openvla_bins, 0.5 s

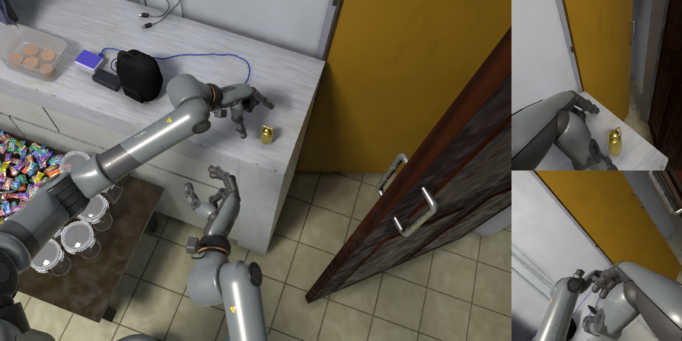R -111 22 947, -58 -64 51, 81 -51 29, 42, tips 17 18 124, 26 76 124, 6 75 124, -13 40 67. L -1 -135 1169, 43 57 70, -59 76 -27, 62, tips 17 7 123, 28 -98 126, 6 -43 75, -13 -41 66. Camera 1904, 4 -43 -90

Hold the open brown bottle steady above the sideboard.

128 128 128 128 128 128 112 128 128 128 128 128 128 128 128 128 128 128 128 67 99 133 159 100 176 76 128 113 128 127 140 128 128 128 128 128 128 128
